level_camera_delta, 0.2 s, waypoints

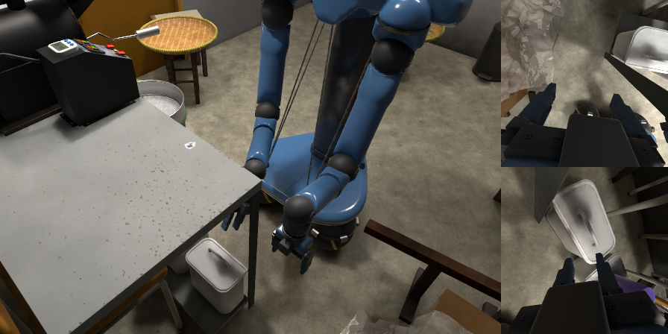R -53 1030 729, -36 86 -37, -76 -50 -41, 39. L 130 924 542, 0 100 0, -73 0 68, 94. Camera 1431, 1 71 70, 100 -2 0

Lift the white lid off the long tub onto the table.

R491517476504486508494 L500500500
